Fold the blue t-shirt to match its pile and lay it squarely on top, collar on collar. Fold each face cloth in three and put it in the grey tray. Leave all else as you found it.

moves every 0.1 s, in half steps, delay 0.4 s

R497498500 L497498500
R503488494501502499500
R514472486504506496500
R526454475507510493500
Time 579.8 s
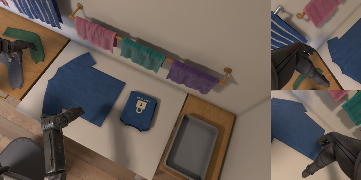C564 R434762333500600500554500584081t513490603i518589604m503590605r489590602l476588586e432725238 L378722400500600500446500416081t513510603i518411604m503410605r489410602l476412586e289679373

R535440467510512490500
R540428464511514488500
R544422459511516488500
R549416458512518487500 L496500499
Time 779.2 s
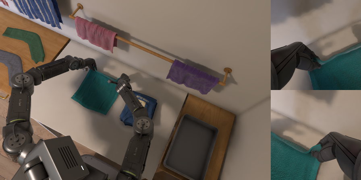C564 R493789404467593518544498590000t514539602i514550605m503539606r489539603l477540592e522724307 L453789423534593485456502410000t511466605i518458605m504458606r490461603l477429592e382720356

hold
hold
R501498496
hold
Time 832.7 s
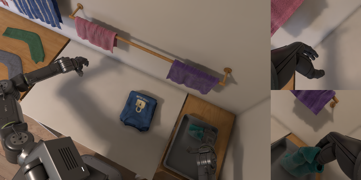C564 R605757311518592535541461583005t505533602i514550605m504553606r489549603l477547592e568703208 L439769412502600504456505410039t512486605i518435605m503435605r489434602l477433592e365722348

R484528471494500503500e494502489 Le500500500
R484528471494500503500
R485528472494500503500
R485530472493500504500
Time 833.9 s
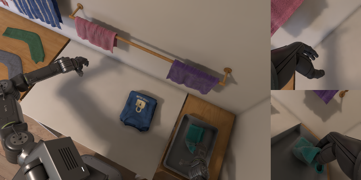C564 R598773296513596526542471586005t505533603i514549604m504553606r489549603l477547592e566700202 L439769412502600504456505410039t512486605i518435605m503435605r489434602l477433592e365722348

R490526482493500504500
R493518487
R496508493t511529485i502485494
hold
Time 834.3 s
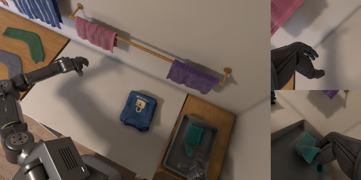C564 R596778293511597522543475587005t505533603i514549604m504553605r489549603l477547592e566700202 L439769412502600504456505410039t512486605i518435605m503435605r489434602l477433592e365722348

Rm500489496
hold
hold
Ri501485494
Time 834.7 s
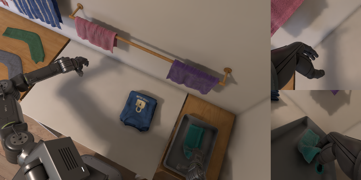C564 R595782291509598519543479588005t505533603i515549604m504553605r489549603l477547592e566701202 L439769412502600504456505410039t512486605i518435605m503435605r489434602l477433592e365722348

R497500500
hold
Rm500489495
R496498499l500499500
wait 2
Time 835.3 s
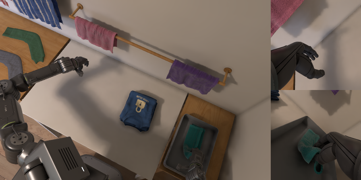C564 R595782290509598519543479588005t508532603i520548605m504552606r489547603l477547592e566701202 L439769412502600504456505410039t512486605i518435605m503435605r489434602l477433592e365722348

R499498499
R499500499
R497504494497500500500
R496508493
R496510490497500500500
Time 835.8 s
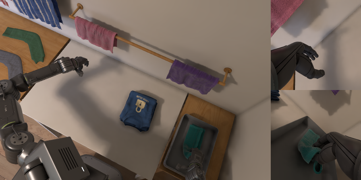C564 R594782291509598519543479588005t508532603i521548605m503552606r489547602l477546592e566701202 L439769412502600504456505410039t512486605i518435605m503435605r489434602l477433592e365722348

R496510490497502500500
R496510490496502502500
R496510493
R496512493496500502500
R496510493
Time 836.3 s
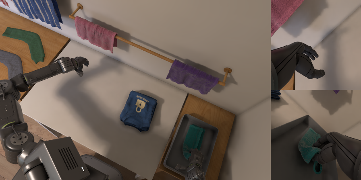C564 R594783290509598517543480588005t508532603i521547605m503552606r489547602l477546592e566701202 L439769412502600504456505410039t512486605i518435605m503435605r489434602l477433592e365722348

R496510493496500502500
R496510493t508530484
R496512493497500503500
R494512492496500502500
